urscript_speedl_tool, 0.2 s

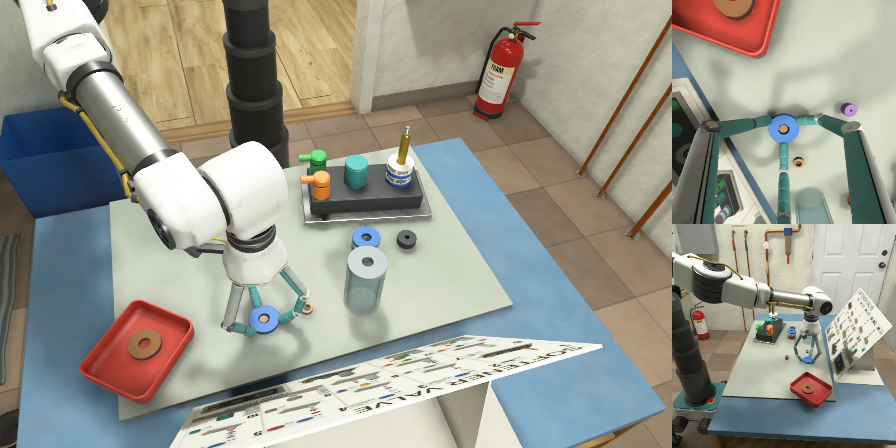R -83 664 373, 0 100 1, 55 -1 84, 42, tips 0 -28 199, 23 14 199, -24 14 199. Base. Camera 1484, 3 76 65, 100 -5 0

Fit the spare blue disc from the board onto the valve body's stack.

speedl(in_tool([-0.003, 0.015, -0.102, 0.03, 0.00, 0.00]), a=5)
rq_move(215)
set_thumb([0.000, 0.000, 0.000])
set_index([0.005, 0.003, -0.002])
set_middle([0.000, 0.000, 0.000])
set_base([0.000, 0.000, 0.00])
